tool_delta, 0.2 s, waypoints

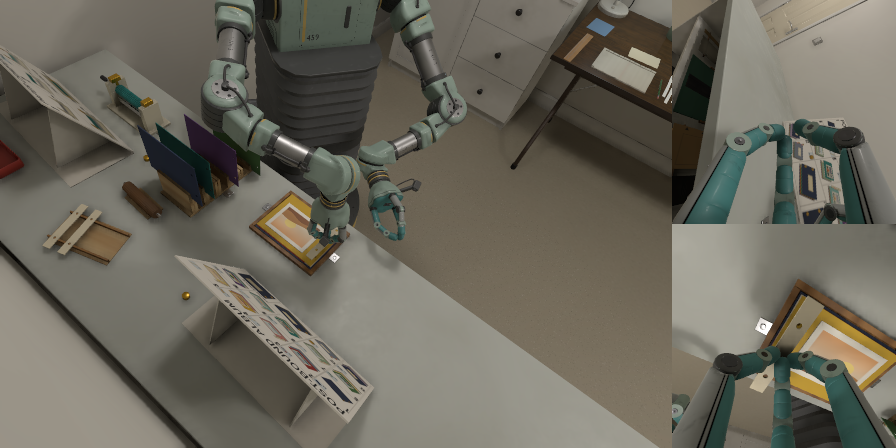R 85 897 574, 0 100 0, -78 0 63, 2, tips 0 -14 146, 4 10 145, -3 -1 141. L 265 872 577, 25 8 -96, 15 -99 -4, 8, tips 0 21 147, 7 -3 146, -7 -3 146. Base. Camera 968, 10 82 56, 99 -12 0

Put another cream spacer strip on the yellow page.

R500500502500500500498t500510495i491488493m503500499 L500500500500500500498t500500500i499500500m502500499 B500500500
